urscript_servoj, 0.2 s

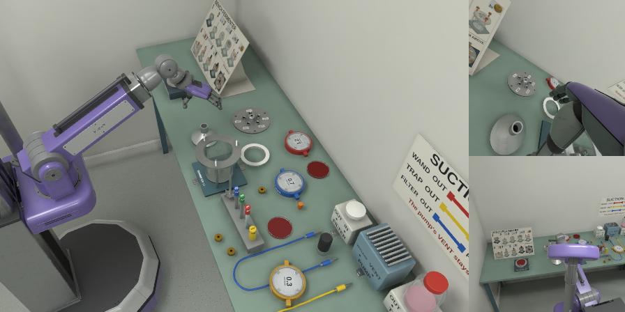R joints -5 112 21 -15 -78 23, 625 15 999, 1 0 -100, 94 -34 1, 93, tips 15 -17 118, 21 111 115, 4 112 119, -13 113 115, -29 108 94. Torso joints 511. Base. Camera 209 -1068 2017, 30 59 -75, 89 -45 0
servoj([-0.0799, 1.9552, 0.021, -0.2558, -1.3536, 0.4065])
rq_move(0)
set_thumb([0.015, -0.017, 0.118])
set_index([0.021, 0.111, 0.115])
set_middle([0.004, 0.112, 0.119])
set_ring([-0.013, 0.113, 0.115])
set_little([-0.029, 0.108, 0.094])
set_torso([0.511])
set_base([0.000, 0.000, 0.0000])

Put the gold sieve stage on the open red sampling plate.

servoj([0.0451, 1.9830, 0.021, -0.1837, -1.3607, 0.2800])
set_thumb([0.016, -0.017, 0.118])
set_little([-0.028, 0.109, 0.093])
